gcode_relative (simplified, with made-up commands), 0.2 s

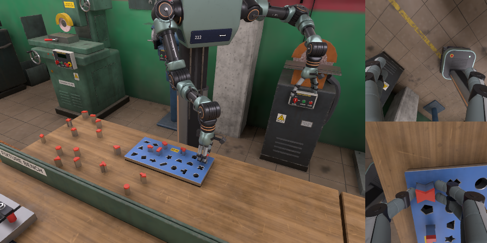R 538 -189 46, 1 -1 -100, 69 -73 1, 29, tips 0 -24 145, 12 22 147, -12 23 146. L 369 466 189, 0 0 -100, 0 -100 0, 126, tips 0 75 145, 12 -74 147, -12 -74 147. Base. Camera 1255 -548 730, -80 28 -53, 33 94 0

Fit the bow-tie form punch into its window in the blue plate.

T1 G91 G1 X-0.6 Y0.3 Z0.0 A0.0 B0.0 C0.0 S30.9
T1 M100 (index) 0.0 1.4 0.0
